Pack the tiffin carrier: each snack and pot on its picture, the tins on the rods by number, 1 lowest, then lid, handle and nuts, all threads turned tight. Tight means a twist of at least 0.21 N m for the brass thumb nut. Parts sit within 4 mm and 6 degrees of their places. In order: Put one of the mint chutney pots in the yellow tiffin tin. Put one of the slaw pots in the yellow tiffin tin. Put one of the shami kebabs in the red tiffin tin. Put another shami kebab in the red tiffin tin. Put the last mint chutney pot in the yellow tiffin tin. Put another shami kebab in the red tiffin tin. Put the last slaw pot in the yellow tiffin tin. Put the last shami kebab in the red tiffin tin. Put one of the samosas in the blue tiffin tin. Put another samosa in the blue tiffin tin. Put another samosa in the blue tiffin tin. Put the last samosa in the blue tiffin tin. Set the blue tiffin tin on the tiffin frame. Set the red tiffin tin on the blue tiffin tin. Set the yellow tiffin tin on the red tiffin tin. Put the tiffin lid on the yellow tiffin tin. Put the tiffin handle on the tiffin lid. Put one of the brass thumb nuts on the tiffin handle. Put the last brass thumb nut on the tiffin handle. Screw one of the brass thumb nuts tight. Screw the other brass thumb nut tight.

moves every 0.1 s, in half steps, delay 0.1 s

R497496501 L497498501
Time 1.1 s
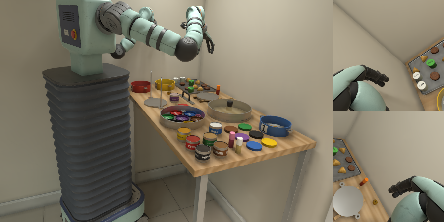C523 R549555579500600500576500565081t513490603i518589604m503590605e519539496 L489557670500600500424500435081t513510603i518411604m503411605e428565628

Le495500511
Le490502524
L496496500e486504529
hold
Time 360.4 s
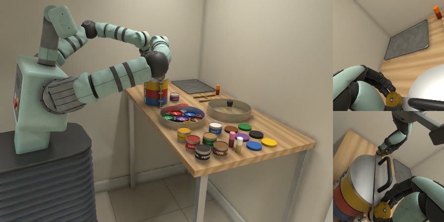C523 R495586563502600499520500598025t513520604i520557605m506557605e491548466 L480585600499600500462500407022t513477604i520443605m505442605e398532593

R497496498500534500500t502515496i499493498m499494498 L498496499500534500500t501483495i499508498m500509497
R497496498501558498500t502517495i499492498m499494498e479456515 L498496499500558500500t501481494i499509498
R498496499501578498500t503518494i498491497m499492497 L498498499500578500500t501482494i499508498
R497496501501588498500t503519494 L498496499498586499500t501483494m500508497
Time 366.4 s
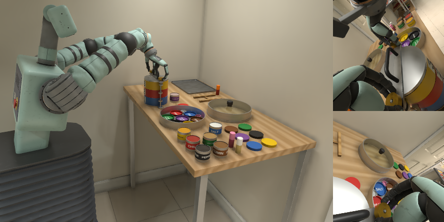C523 R495586563500600500588500453021t512522604i520555605m505555605e459536500 L480586600502600500421502561021t513478604i520445605m505443605e392556607

R500498496500494500500t499500500i500501500m500501500 L500496496500494500500t500501500i500499500m500499500
R500498496499484502500t500499500i500502500m500502500 L500496496500486500500t500501500i500498500m500498500
R500498496499472502500t500499499i500502500m500503500 L500496496500474500500t500502500i500497500m500498500
R500498496502446501500t500499499i500503500m500503500 L499496497499446502500t500502500i500496500m500497500e472474506
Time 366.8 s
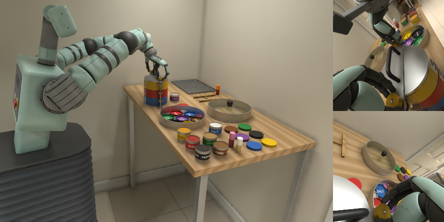C523 R495586563500600499592500460025t511519605i520556605m505557605e460535498 L481585600502600500416502554025t513480605i520444605m505442605e391556608

R499498494502422501500t500497499i500505500m500504500e555478438 L498496496499422502500t500503500i500496500m500496500
R497496493502410501500t500497500m500504500 L497496493500412500500t500503500i500498500m500496500
R498496496502406501500t501498500i500503500 L499496494498410499500i500498500
R499498497499408502500 L499496497498410499500m500499500
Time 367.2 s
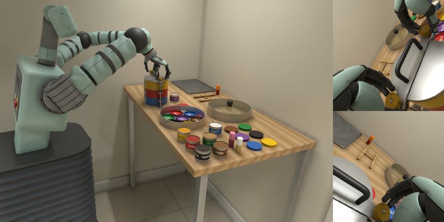C523 R495586563500600500598500518033t512516604i520561605m505561605e471531485 L480586600501600500400501499031t513483604i520440605m505438605e384548608

R499498497499408502500t501500500i500501500 L501498498497408501500i500498501
R499498497502406501500 L501498498497408501500
R499498497502406501500 L499496497500408500500t499500500
R499496497502408501500 L498494496500408500500
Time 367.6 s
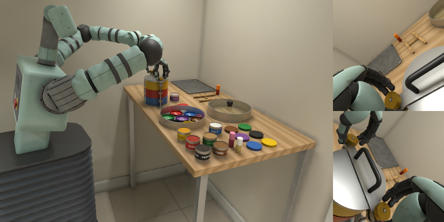C523 R495586563500600499563501578034t513516604i520562605m505562605e485539471 L481586600502600499424500435034t513484604i520438606m505437605e387538603

R500496496502414501500 L499494497500414500500
R499498497502446501500 L498496499499446502500
hold
hold
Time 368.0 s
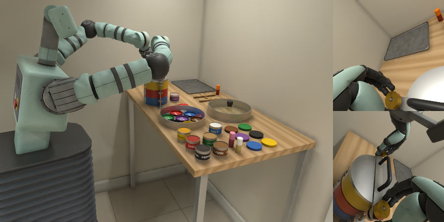C523 R495586563500600500518500598034t513516604i520562605m505562605e491550467 L481585600502600499465500406034t512484604i520438606m505437605e397532594

R496496500
hold
hold
R498498499t500505500i500496500m500495500 L501498498t500495500i500506500m500505500
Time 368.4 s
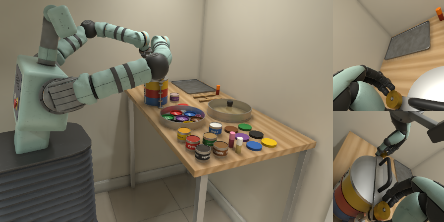C523 R495586563500600500518500598034t513516604i520562605m505562605e491550466 L480585600502600499465500406034t512484604i520438606m505437605e398532593

hold
Rt500505500i500496500m500495500 L498496499t500495500i500506500m500505500
R497496498500502500500t500504500i500496500m500497500 L498496499501502498500i500502499m500502499
R497496498500506500500i500499500 L498496499501506498500t501487497i499507498m500506498
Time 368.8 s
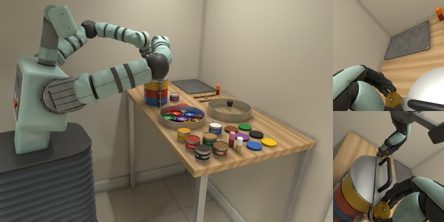C523 R495586563500600500519500598025t513520604i520558605m505557605e491550467 L481585600502600499465500407024t513479604i520443606m505441606e398532593

R498496499500510500500t502516495i499493498m500493497 L498496496500510500500t502478492i498511496m499511495
R498496499500520500500t503529489i498487496m500487494 L498496496500520500500t502477491i498511496m499511495
R497496498500534500500t504531486i498485495m500486493 L498496499500534500500t502478491i498513496m500513495
R496496500501558498500t504529488m499487495e479458515 L497496498501558498500t502479492e468520532
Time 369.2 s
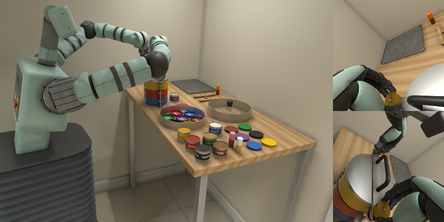C523 R495586563500600500527501596020t512523604i520556605m505555604e490548467 L481586600502600500456500410020t513476604i520445605m505442605e396533595

R496496500501580498500t505526490i498486496m499488496 L496496500501578498500t501485496i499509498m500509498
R496496500500588500500t505523492i498489497m499490497 L496496500501586498500t501487496i500507498m499508498
R497496501500590500500t506518494i498491498m500493497 L498496499501588498500t501488497m499508498
R497496501501590498500t505513496i499494498m500495498 L498496499501588498500t500488497m500507498
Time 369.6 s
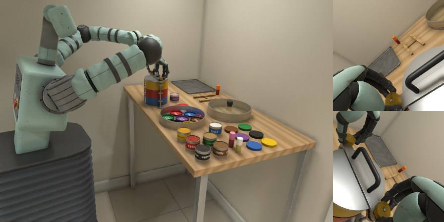C523 R495586563499600500578501562019t510523604i520556605m504554605e484538472 L481586600502600499412501453020t513477604i520445605m505443605e387539604

R500496500501590498500t505509498i499496499m501497499 L500496500501588498500t500491498i499504499m501505498
R500496500499590497500t504507499i500497500m501499500 L500496500503588499500
R500496500498592499500t504507499 L500496500503590499500t499491498m500504499
R500498500500592500500t504507499i500498500m500499500 L500496500501590498500m500503499
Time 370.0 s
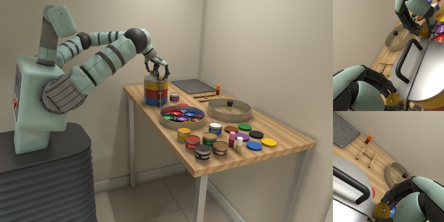C523 R495586563500600500600500498021t511521604i520556605m505555605e471531486 L481585600502600500402502518021t514478604i520445605m506443605e384549609

R500498500501584498500t504506499m500499500 L499498497501582498500t498491498
R498498499499552497500t504505499i499499499m500499500 L500498496501552498500t498492498
Rt504504500i499500500m500500499 Lt498493498i500503500
Rt504505499i499499499m500499499 Lm500503499
